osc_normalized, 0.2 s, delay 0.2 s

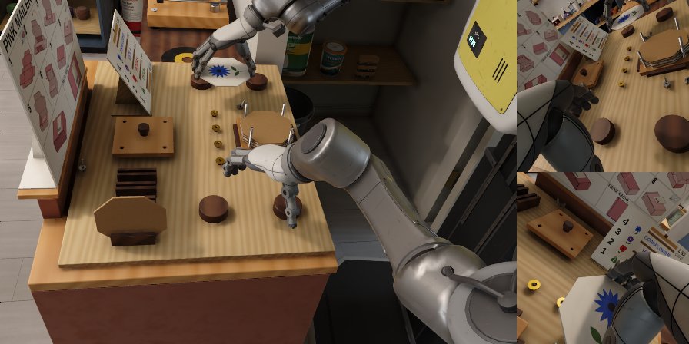R 570 -303 107, 1 1 -100, 99 11 1, 104, tips 8 -17 129, 25 120 131, 7 118 132, -11 119 129. L 485 116 124, 3 -3 -100, -67 74 -4, 104, tips 7 26 126, 25 -127 125, 7 -128 126, -11 -129 122. Base. Camera 581 695 735, -10 -72 -69, -99 3 11

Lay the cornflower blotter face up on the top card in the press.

[-0.175, 0.211, 0.023, 0.017, -0.008, -0.005, -1.00, 0.000, 0.000, 0.000, 0.000, 0.000, 0.000, 0.000, 0.000, 0.000, 0.000, 0.000, 0.000, 0.000, 0.000, 0.000, 0.000, 0.000, 0.000, -1.00, 0.000, 0.000, 0.000, 0.000, 0.000, 0.000, 0.000, 0.000, 0.000, 0.000, 0.000, 0.000, 0.000, 0.000, 0.000]
